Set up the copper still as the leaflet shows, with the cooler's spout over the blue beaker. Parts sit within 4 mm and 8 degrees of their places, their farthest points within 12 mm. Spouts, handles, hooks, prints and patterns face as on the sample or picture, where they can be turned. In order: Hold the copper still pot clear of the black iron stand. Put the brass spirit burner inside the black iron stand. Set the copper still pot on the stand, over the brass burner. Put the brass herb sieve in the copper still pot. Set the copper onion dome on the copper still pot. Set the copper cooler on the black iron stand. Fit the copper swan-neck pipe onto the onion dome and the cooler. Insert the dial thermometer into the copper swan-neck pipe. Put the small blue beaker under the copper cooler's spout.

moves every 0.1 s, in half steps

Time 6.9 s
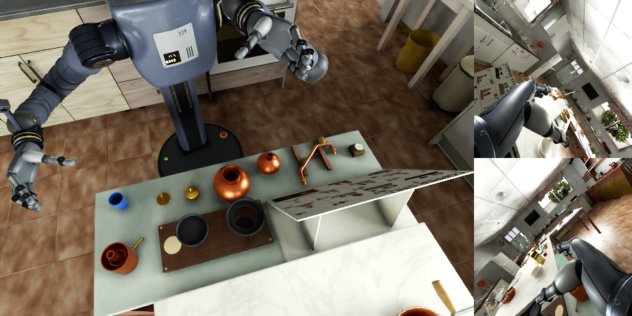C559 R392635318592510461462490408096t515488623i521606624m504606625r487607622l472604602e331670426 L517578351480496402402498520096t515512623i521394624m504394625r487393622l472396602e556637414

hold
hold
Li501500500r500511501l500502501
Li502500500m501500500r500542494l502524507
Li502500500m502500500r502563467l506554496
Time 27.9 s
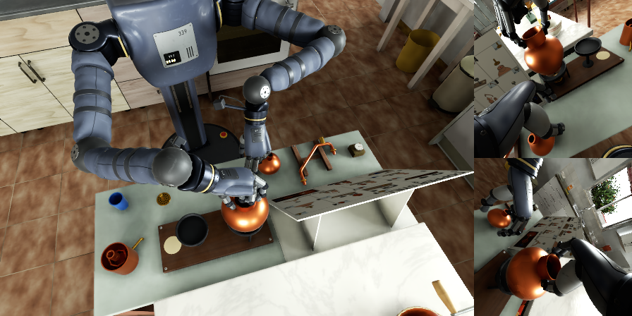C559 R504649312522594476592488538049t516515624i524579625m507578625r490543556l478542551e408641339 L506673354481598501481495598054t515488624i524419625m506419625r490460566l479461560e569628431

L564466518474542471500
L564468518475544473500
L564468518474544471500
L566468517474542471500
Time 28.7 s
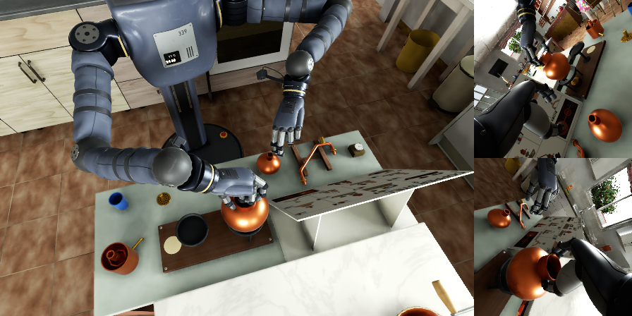C559 R504649312522594476592488538049t516515624i524579625m507578625r490543556l478542551e408641339 L533660359510594467542526587054t515488624i524419625m506419625r490460566l479461560e579623464

L522492506492514491500
L508496502497506495500
L503498501
Le501494502
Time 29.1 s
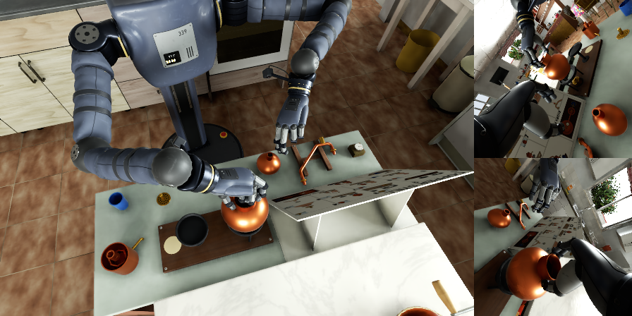C559 R504649312522594476592488538049t516515624i524579625m507578625r490543556l478542551e408641339 L535659359512593464547526584054t515488624i524419625m506419625r490460566l479461560e579622467

hold
Rt500530493
hold
hold
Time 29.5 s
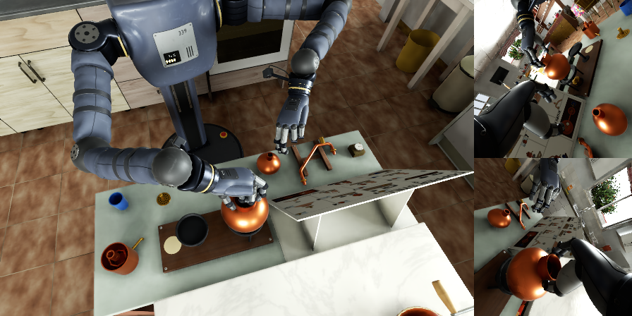C559 R504649312522594476592488538049t514515624i524579625m507578625r490543556l478542551e407641339 L535659359512593464546526585054t515488624i524419625m506419625r490460566l479461560e579622467

R501506502
R501514502
R501520502497498499500
R500522500t503529493i498485498
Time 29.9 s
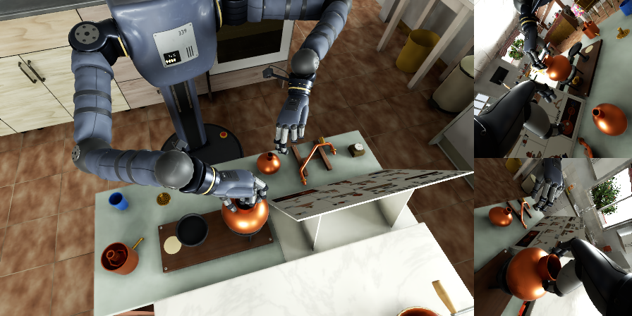C559 R504653312523594475592488538049t514515624i524579625m507578625r490543556l478542551e407643340 L535659359512593465546526585054t515488624i524419625m506419625r490460566l479461560e579622467

R500520500
R499516503
hold
R500500500
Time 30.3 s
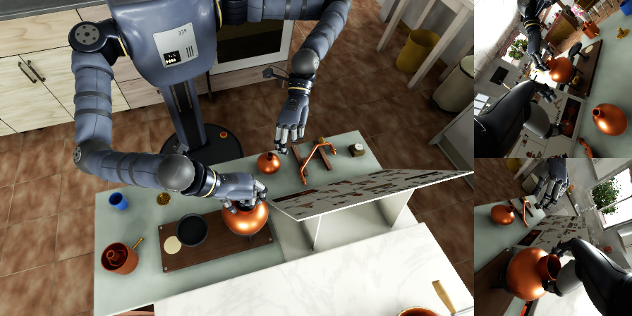C559 R504656312523594475592488539049t515515624i524579625m507578625r490543556l478542551e406645340 L535659359512593465546526585054t515488624i524419625m506419625r490460566l479461560e579622467

R500498500
hold
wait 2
Rt501515498i499492499m500493499
Rt499500500i500499500m500499500
